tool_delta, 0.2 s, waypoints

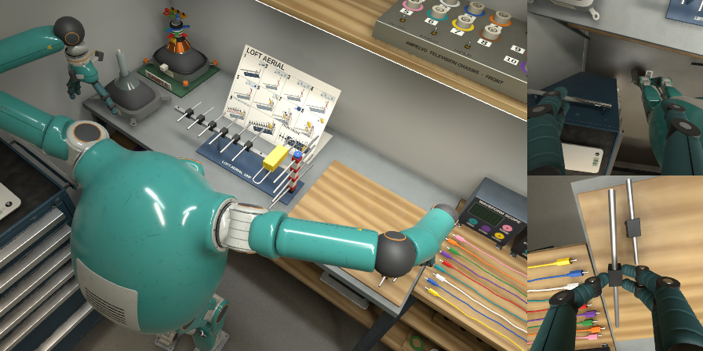R 520 1110 572, 0 100 0, -73 0 68, 15, tips 0 -16 145, 12 16 146, -12 16 147. L -458 852 930, 0 100 0, 89 0 -46, 126, tips 0 75 145, 12 -74 147, -12 -74 147. Base. Camera 1186, 5 78 62, 100 -6 0

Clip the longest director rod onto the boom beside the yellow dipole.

R499501493500500500485t500511495i500491496m500490497 L500500500 B500500500
